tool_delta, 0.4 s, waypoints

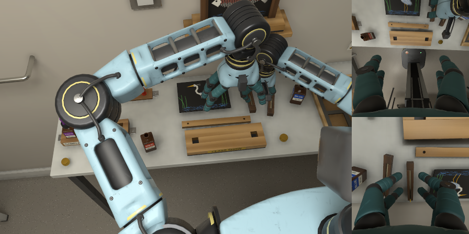R 200 820 566, -2 100 8, -100 -2 -8, 31, tips 19 -24 131, 19 24 131, -19 24 131, -19 -24 131. L 96 602 408, 0 100 0, 99 0 10, 112, tips 19 66 131, 19 -66 131, -19 -66 131, -19 66 131. Base. Camera 894, -6 86 51, 100 7 0

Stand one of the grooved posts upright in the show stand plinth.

R495503507501500500501t500500500i500500500m500500500r500500500 L500500500 B500500500
